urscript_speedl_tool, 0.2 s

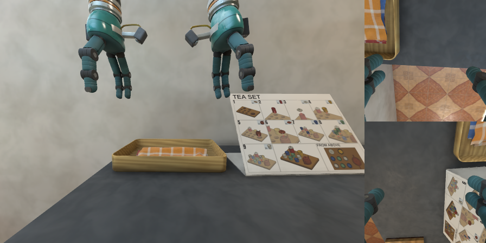R 108 -45 270, 16 99 1, -1 -1 100, 105, tips 0 -62 145, 12 61 146, -12 60 147. L -161 -45 281, 0 100 1, 2 1 -100, 105, tips 0 62 146, 12 -61 147, -12 -60 147. Base. Head 0 6. Camera 1002, 0 10 99, 100 0 0

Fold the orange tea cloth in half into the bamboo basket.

speedl(in_tool([-0.019, -0.088, -0.044, 0.03, -0.09, 0.01]), a=5) # right
rq_move(42) # right
set_thumb([0.000, 0.000, 0.000]) # right
set_index([0.000, 0.000, 0.000]) # right
set_middle([0.000, 0.000, 0.000]) # right
speedl(in_tool([-0.002, 0.078, -0.046, 0.00, 0.00, 0.00]), a=5) # left
rq_move(43) # left
set_thumb([0.000, 0.000, 0.000]) # left
set_index([0.000, 0.000, 0.000]) # left
set_middle([0.000, 0.000, 0.000]) # left
set_base([0.000, 0.000, 0.00])
set_head([0.00, 0.00])
